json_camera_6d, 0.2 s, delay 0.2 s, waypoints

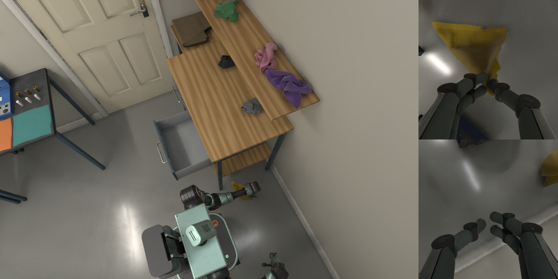R 408 768 1537, 10 19 98, -4 -98 20, 5, tips 0 -12 145, 12 11 146, -12 10 146. L 337 444 1909, 6 44 90, 93 29 -21, 0, tips 0 8 146, 12 -8 147, -12 -9 147. Base. Camera 2148, -6 -44 -90
{"right": {"position": [0.408, 0.768, 1.537], "rotation": [-0.994, 0.060, 0.088, -0.042, -0.979, 0.197], "gripper": 0.005, "thumb": [0.000, -0.012, 0.145], "index": [0.012, 0.011, 0.146], "middle": [-0.012, 0.010, 0.146]}, "left": {"position": [0.337, 0.444, 1.909], "rotation": [0.355, -0.849, 0.392, 0.933, 0.295, -0.207], "gripper": 0.000, "thumb": [0.000, 0.008, 0.146], "index": [0.012, -0.008, 0.147], "middle": [-0.012, -0.009, 0.147]}, "base": [0.000, 0.000, 0.000]}

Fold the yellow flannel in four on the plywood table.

{"right": {"position": [0.406, 0.749, 1.499], "rotation": [-0.994, 0.062, 0.086, -0.044, -0.980, 0.194], "gripper": 0.005, "thumb": [0.000, -0.012, 0.145], "index": [0.012, 0.011, 0.146], "middle": [-0.012, 0.009, 0.146]}, "left": {"position": [0.334, 0.424, 1.870], "rotation": [0.356, -0.850, 0.390, 0.933, 0.295, -0.207], "gripper": 0.000, "thumb": [0.000, -0.016, 0.132], "index": [0.012, 0.010, 0.138], "middle": [-0.012, 0.010, 0.138]}, "base": [0.000, -0.001, 0.000]}
